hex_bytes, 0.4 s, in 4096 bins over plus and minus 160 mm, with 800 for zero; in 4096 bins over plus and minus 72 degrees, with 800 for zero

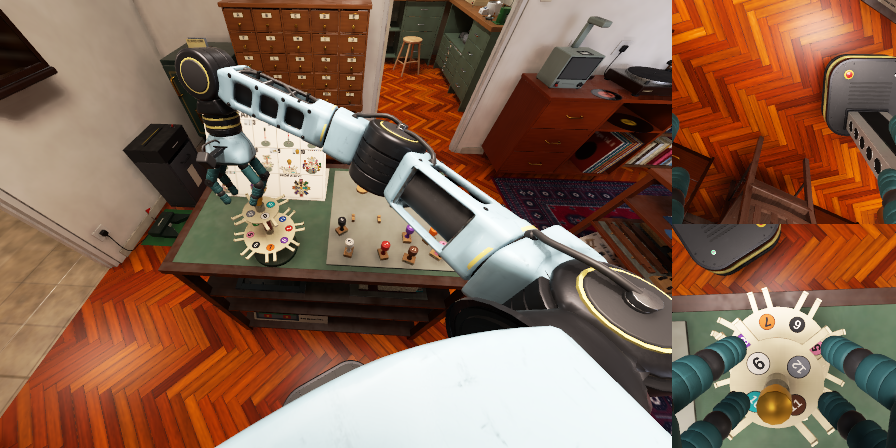R -202 350 349, -2 97 -23, -100 0 8, 40, tips 19 -28 131, 19 28 131, -19 28 131, -19 -29 131. L -508 225 -55, 0 100 -1, 90 0 43, 112, tips 19 66 131, 19 -66 131, -19 -66 131, -19 66 131. Base. Head -26 52. Camera 623, 0 79 61, 100 0 0

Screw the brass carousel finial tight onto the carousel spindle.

7FC7CD7FE8A87B04C7A38800800800800800800800800800800800800800800800800800800000800800800800800800800800800800800800800800800800800
